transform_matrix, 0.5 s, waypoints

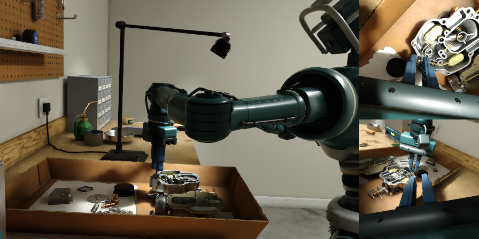R 409 217 178, 6 98 -21, 91 4 42, 12. L 406 396 89, 0 1 -100, -99 17 0, 12. Camera -231 1007 368, 67 -73 -16, -73 -68 6
right matrix: -0.419 0.906 0.060 0.409 0.216 0.036 0.976 0.217 0.882 0.422 -0.211 0.178; gripper: 0.012
left matrix: -0.166 -0.986 -0.003 0.406 -0.986 0.166 0.008 0.396 -0.008 0.004 -1.000 0.089; gripper: 0.012

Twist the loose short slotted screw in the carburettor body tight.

left matrix: 0.645 -0.764 0.000 0.406 -0.764 -0.645 0.002 0.396 -0.002 -0.001 -1.000 0.089; gripper: 0.005
